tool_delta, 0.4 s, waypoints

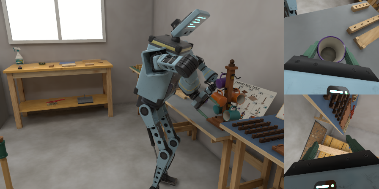R 419 475 1203, 57 47 -67, 61 -79 -4, 90. L 553 627 1979, -72 64 28, 36 0 93, 78. Base. Camera 706, 0 29 96, 100 0 0

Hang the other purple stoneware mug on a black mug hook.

R500500500 L505500496500500500490 B500500500
